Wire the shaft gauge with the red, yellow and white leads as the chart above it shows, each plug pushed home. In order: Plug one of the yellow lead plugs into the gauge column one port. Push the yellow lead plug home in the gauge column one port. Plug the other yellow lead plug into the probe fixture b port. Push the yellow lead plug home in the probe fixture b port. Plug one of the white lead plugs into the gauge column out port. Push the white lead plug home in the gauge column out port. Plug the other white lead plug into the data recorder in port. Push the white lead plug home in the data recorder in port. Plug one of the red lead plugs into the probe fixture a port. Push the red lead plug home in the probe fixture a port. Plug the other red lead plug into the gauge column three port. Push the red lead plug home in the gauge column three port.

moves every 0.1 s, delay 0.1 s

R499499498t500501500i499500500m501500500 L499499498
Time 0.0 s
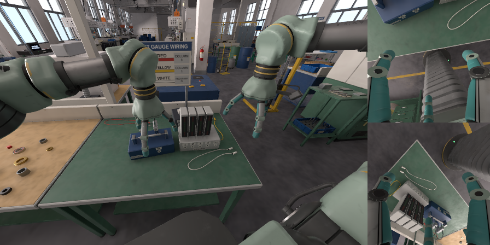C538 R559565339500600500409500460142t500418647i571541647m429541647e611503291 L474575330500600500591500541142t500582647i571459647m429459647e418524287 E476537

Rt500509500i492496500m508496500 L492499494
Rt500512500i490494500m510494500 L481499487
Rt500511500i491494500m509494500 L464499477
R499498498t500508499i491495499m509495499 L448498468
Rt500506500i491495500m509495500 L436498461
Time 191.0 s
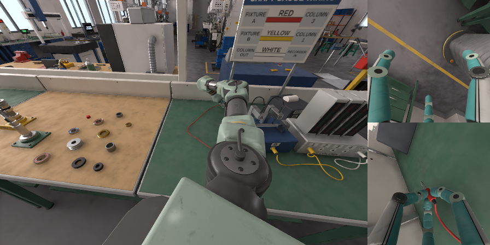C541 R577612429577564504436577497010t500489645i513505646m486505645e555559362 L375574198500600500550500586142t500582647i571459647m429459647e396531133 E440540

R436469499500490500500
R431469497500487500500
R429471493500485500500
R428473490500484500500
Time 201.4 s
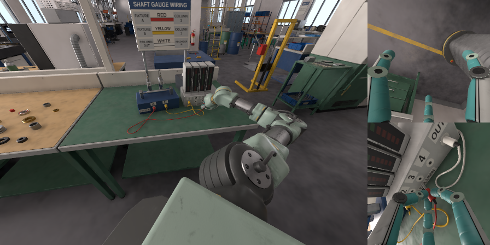C541 R538611428481564574516577438010t500491644i513506646m486506646e595577330 L375574198500600500550500586142t500582647i571459647m429459647e396531133 E440540

R501498499
hold
hold
R501499502500501500500
R501499505500501499500
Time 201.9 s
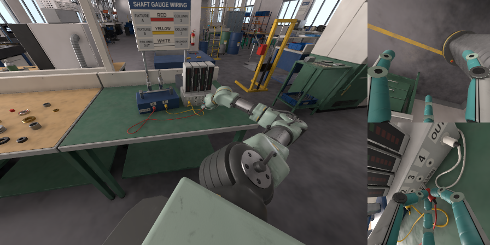C541 R539611428480564574516577438010t500491644i513506646m486506646e595577330 L375574198500600500550500586142t500582647i571459647m429459647e396531133 E440540

R500499506
R499499506m510499496
R499500506e495501506
R498500506
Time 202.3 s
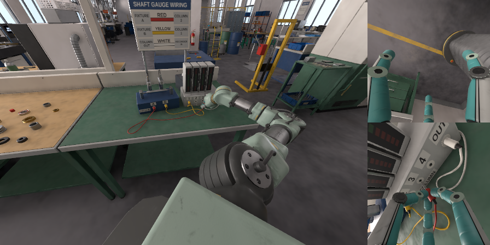C541 R539611430481564574516577438010t500491644i513506646m486506646e594576331 L375574198500600500550500586142t500582647i571459647m429459647e396531133 E440540

R498500508m509498496
R498499509i492497496m507497497
R499498509
R500498507
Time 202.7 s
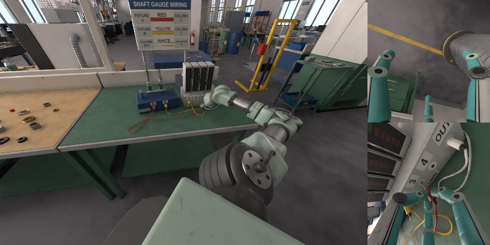C541 R538611432481564574516577438010t500491644i513506646m486506646e593576333 L375574198500600500550500586142t500582647i571459647m429459647e396531133 E440540

R499498504m508498497
R500498502501501500500
hold
hold
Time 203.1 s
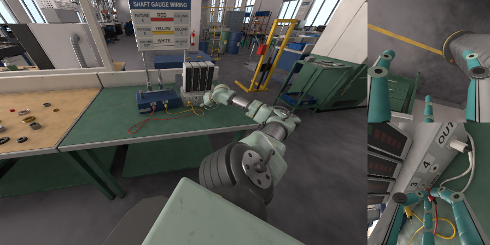C541 R538611434481564574516577438009t500491644i513505646m486506646e592575335 L375574198500600500550500586142t500582647i571459647m429459647e396531133 E440540

Ri492498497
hold
Ri494499497m506498497
Ri498499499m502499499
